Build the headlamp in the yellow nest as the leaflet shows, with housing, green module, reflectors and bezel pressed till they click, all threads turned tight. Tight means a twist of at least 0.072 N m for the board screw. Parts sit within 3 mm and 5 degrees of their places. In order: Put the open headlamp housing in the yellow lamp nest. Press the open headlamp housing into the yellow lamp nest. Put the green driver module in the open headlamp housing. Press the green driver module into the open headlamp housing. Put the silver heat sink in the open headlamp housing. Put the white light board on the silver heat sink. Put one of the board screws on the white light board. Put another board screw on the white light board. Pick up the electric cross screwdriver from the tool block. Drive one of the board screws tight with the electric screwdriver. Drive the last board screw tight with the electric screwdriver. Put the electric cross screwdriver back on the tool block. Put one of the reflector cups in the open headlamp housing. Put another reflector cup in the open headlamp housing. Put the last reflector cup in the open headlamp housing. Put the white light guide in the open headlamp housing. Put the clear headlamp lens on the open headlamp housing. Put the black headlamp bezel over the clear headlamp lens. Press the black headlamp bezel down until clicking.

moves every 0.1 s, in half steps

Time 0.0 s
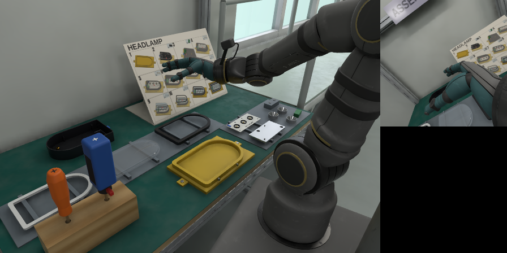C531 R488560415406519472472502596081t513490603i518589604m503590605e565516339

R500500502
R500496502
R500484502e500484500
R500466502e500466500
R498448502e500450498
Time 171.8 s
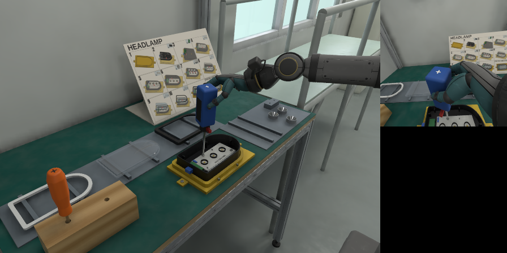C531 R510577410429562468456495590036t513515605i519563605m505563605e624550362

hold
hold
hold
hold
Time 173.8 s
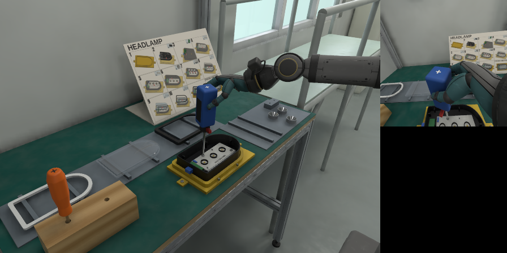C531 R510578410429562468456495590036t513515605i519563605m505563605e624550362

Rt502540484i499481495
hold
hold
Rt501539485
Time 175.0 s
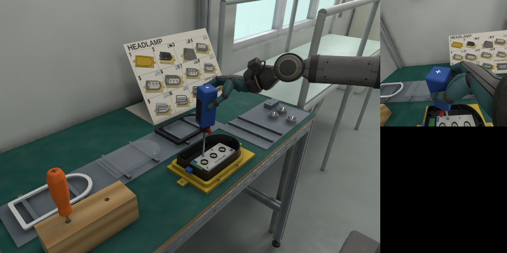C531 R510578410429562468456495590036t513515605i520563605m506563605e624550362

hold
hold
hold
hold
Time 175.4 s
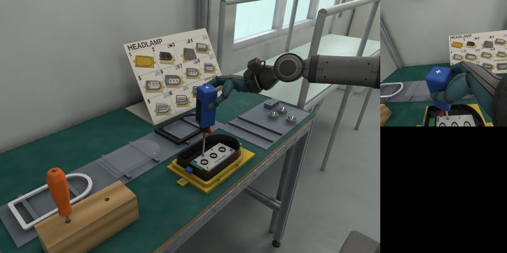C531 R510578410429562468456495590036t513515605i521563605m506563605e624550362

hold
hold
hold
hold
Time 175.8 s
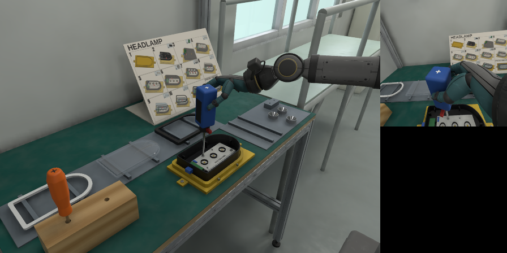C531 R510578410429562468455495589036t512515605i521563605m506563605e624550362

hold
hold
Rt504539485i497481495m498478491
hold
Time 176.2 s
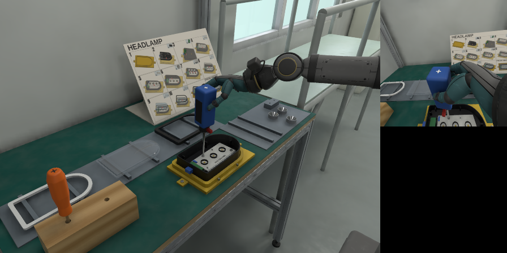C531 R510578409429562466454496589036t510516604i521564606m506565606e624551363

Rt506539485i497480494m498476490
hold
R503504505t508538485m499475488
hold
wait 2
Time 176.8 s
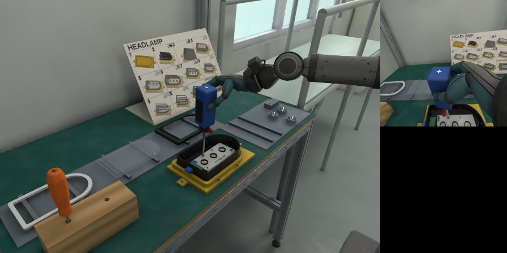C531 R510578409430562466454496589036t510516604i521564606m506565606e624551363

R499502506502490500500t509538485
R499500506502476500500
R497498507502464502500
R497496506502462502500
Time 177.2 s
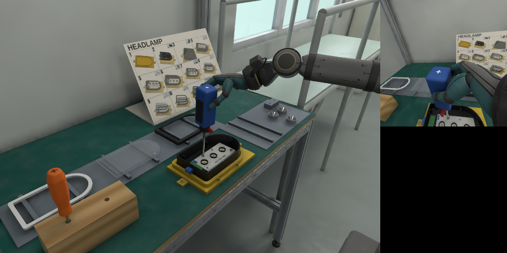C531 R510578410435563457442496581036t512515604i521563605m505563605e624557368

R497494504502472502500
R500490502t506540484m499478491
hold
hold
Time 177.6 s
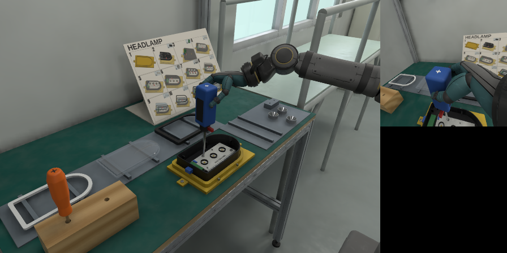C531 R510577410439563451434495575036t515515605i520563605m504562605e623563373

R500496500
hold
hold
R500490500
R500484500
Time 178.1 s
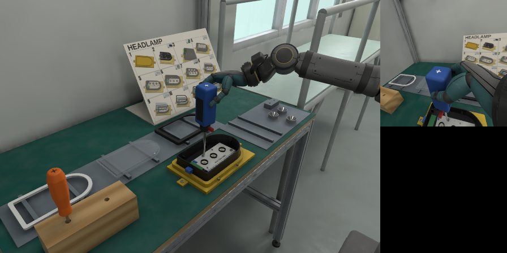C531 R510577410439562451434495575036t515514605i520563605m504562605e623563373

R500472500t503540484m501480492
R500464500
R498450498
R493440493
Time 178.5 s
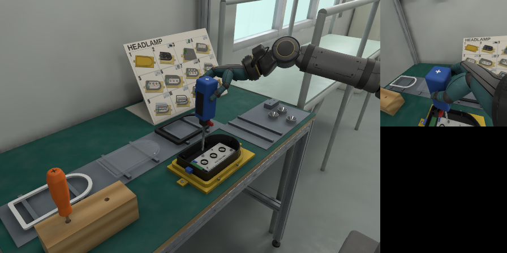C531 R510572410439562451434495575036t514514605i520563605m506562605e621561372

R470436474498498500500
R447440449
R425456426498496498500t502539485m498480492e453462489
R411472413e449464488
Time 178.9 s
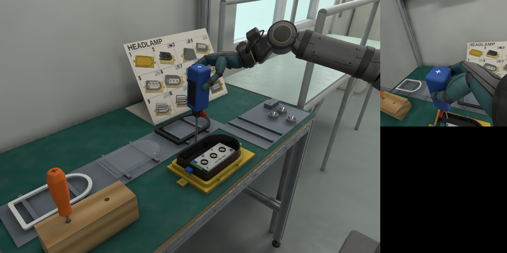C531 R504562403440562450434496575036t514514605i521563605m506562605e616555370

R406484408498496498500
R402488406
R404488404498496500500
R404488404498496500500
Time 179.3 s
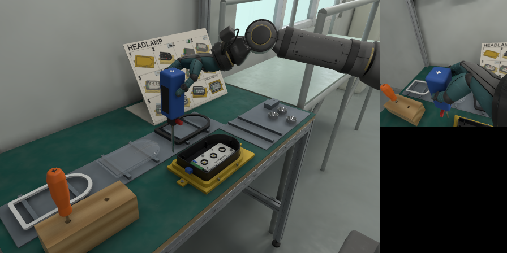C531 R490561390442563448432497573036t512514605i520562605m505563605e606550368

R404488406498496500500
R404488406498496500500
R404488406
R406488406498496500500
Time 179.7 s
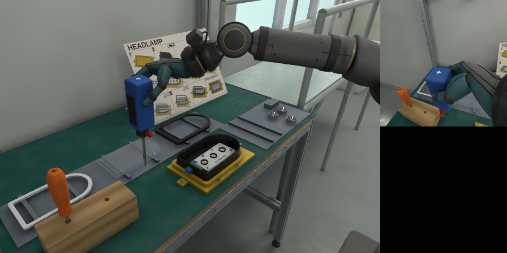C531 R473559373444563446430499572036t512514605i520562605m505563605e594545363

R409490411e418492472
R416492419498498500500
R433504436500498500500t505539485i498482495
R454514454
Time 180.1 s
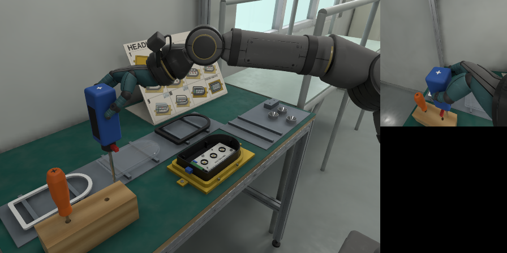C531 R459558359445562444429500570036t512514605i520562605m505563605e581544359

R474522475
R490524490500500500500
R498516498
hold
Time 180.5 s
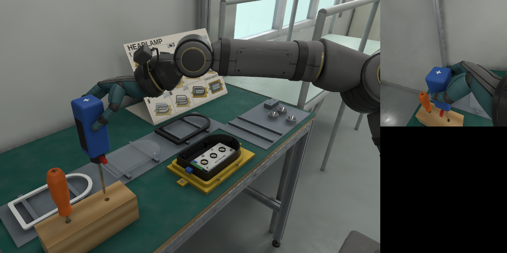C531 R455562356445562444429500570036t512514605i520562605m505563605e579544358

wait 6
R502496502
hold
hold
hold
R502500502
R502504500
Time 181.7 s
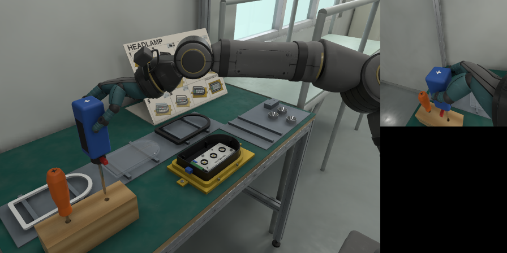C531 R455562356445562444429500570036t512514605i520562605m505563605e579544358

R502510500
R502512500
R502512502
R502512502
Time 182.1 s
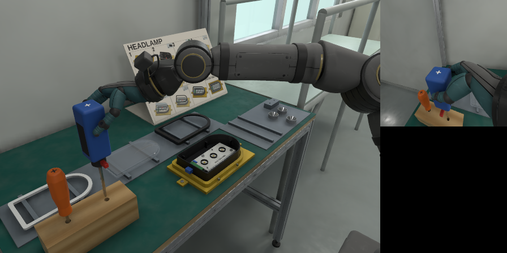C531 R455564356445562444429500570036t512514605i520562605m505563605e579545358

R502512502
R502512500t506539485
R502510500
R502510500
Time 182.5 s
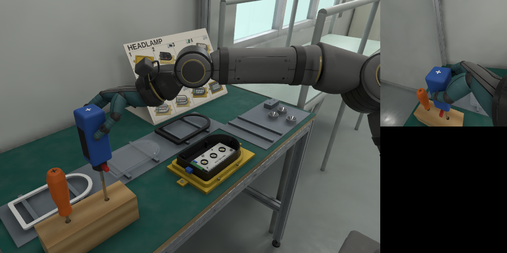C531 R455567356445562444429500570036t514514605i520562605m505562605e579545359

R502506500
R502504500
hold
hold
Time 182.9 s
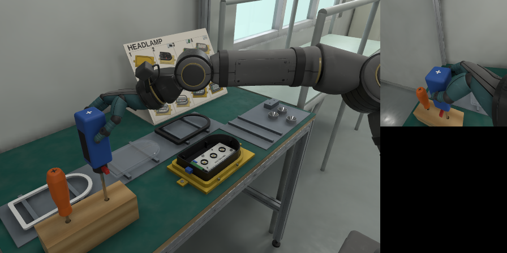C531 R455568356445562444429500570036t514514605i520562605m505562605e579545359

hold
R502518502
R502538502498500500500
R502554502
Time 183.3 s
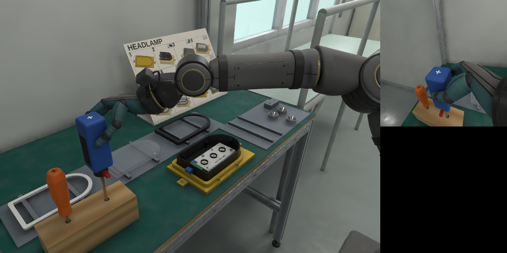C531 R455572356445562444429500570036t514514605i520562605m505562605e579545359

R502556502498502500500
R502550502
R502540502
R502528500
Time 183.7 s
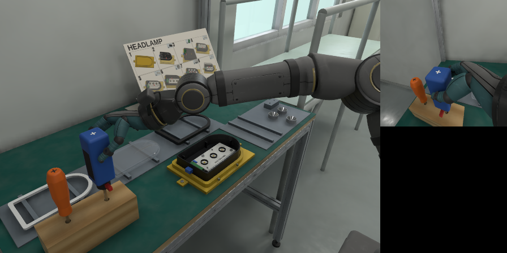C531 R455579356445562444429500571036t514514605i520562605m505562605e579546360

R502518500
R502510500
hold
hold
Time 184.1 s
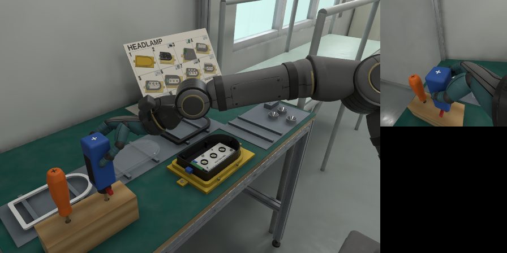C531 R455582356445562444429500571036t514514605i520562605m505562605e579546360

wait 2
Rt501521495i499490498m500490497
Rt501500500i500499500m500499500
Rt500499500i500501500m500501500
Rt501499500i500502500m500502500
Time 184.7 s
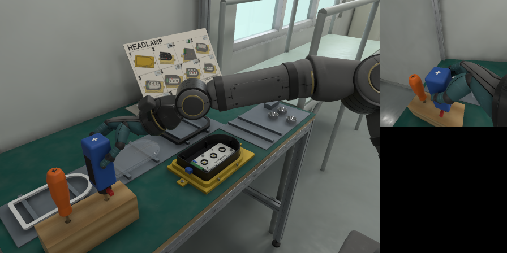C531 R455582356445562444429500571039t513511605i520563605m505563605e579546360

Rt501500500i500503500m500502500
Rt501499500i500503500m500502500
R500500502t500493499i500508500m500508500
Rt500490499i500511500m500512500
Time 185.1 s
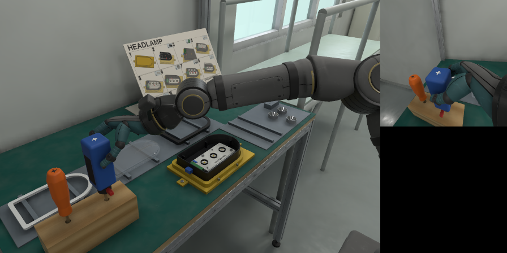C531 R455582356445562444429500571049t513508604i520570605m505569605e579546360

Rt499493500i500508500m500509500
Ri500503500m500503500
Rt499500500
Rt500501500
R505494505t500499500i500502500m500502500
R514484513
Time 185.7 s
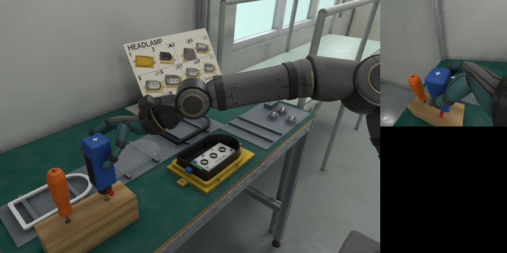C531 R455581356445562444429500571061t512502604i520576605m505576605e579546360

R526472525
R536460535
R541456541e541504520
R538458538e537506519
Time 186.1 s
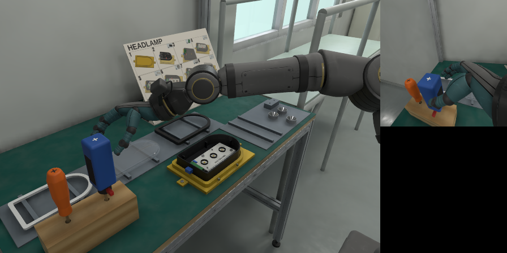C531 R460577361445562444429500571063t512502604i520577605m505577605e584546362

R529468528
R517480518
hold
hold
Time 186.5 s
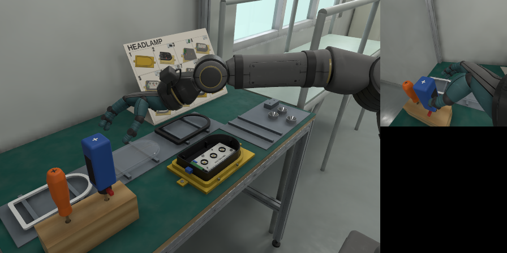C531 R464573364445562444429500571063t512502604i520577605m505577605e587546364

hold
hold
B499497500
B496488500
B491475500
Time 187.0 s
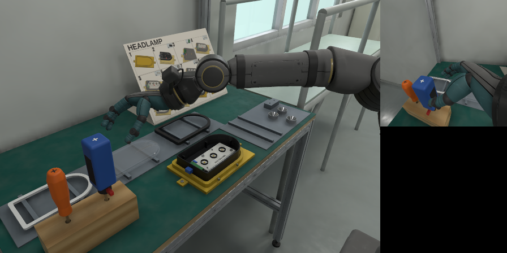C531 R466573366445562444429501571063t512502604i520577605m505577605e589546365

B486463500
B482452500
B479445501
B478440501
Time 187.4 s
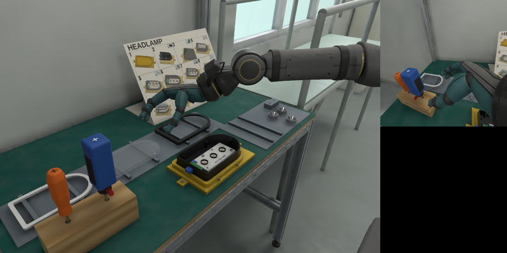C531 R486572375445562444429500571063t512502604i520577605m505577605e607546373

B477440500
B478442500
B481448500
B484456500
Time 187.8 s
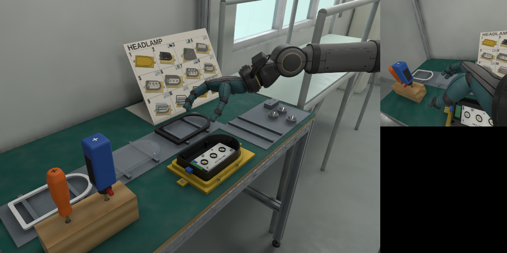C531 R506572385445562444429500571063t512502604i520577605m505577605e629546384

B488468500
B493481501
hold
hold
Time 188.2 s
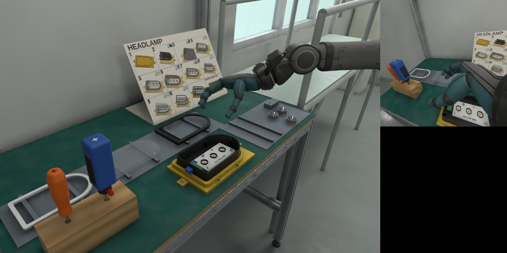C531 R515572389445562444429500570063t512502604i520577605m505577605e638546389

hold
hold
hold
hold
R513506517500502498500t500502500i500499500m500498500
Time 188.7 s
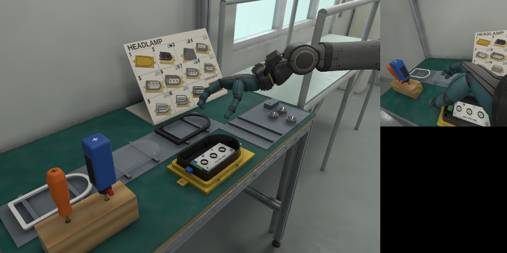C531 R514572389445562444429500570063t512502604i520577605m505577605e638546389

R530514536503504496500t500505500i500496500m500495500
R549524562505508493500
R564532580508510489500t500505500i500496500m500496500
R576538594509512487500t500505500
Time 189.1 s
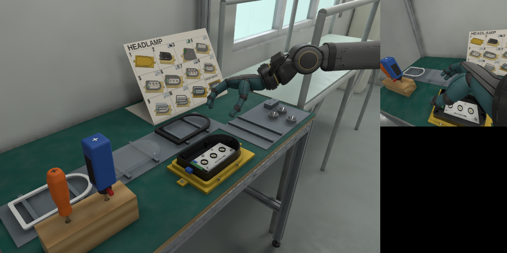C531 R520576397445565448432501573054t513506604i520573605m505572605e643546390

R581542599509512485500t501516499i499492500m500492499
R582542603509514485500t500503500i500498500m500498500e552512514
R582542603509514485500t500497500m500501500e548514513
R582542603509514487500e546516513
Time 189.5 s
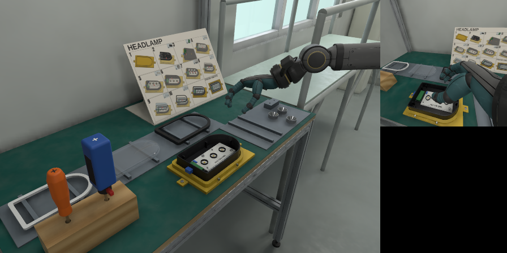C531 R533583413447572455437502578044t513513604i520569605m505569605e651548392

R582542603509512487500t500495500
R582542603509512485500
R584542604509512485500
R582542603509514485500
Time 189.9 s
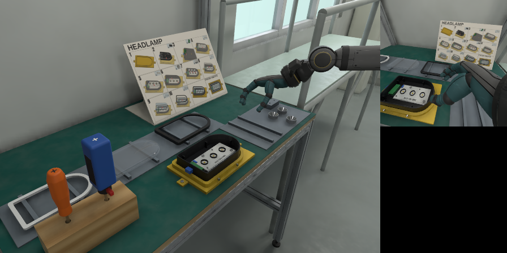C531 R546590430449577462443502582050t513508604i520570605m505571605e657550393

R584544604509514485500
R582542603509514487500
R582542603509514487500e522524514
R582542601509514487500e519528518
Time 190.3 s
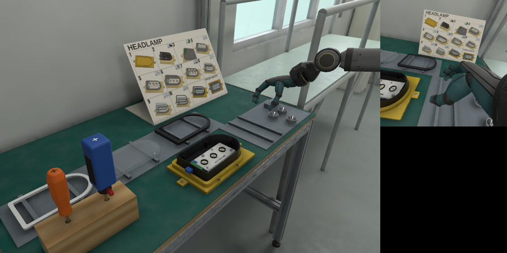C531 R560597447452582470450502586050t513508604i520570605m505571605e661553395

R582542601509514485500
R582544603509514485500
R580544603509514485500
R577542598509512487500
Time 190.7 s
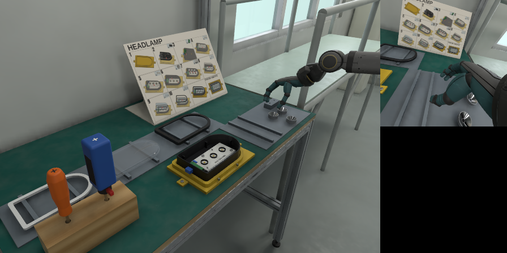C531 R573604464457587477456502590050t513508604i520570605m505571605e663558398

R570538589509512487500
R559530573508510489500
R546524558506508491500
R534518543
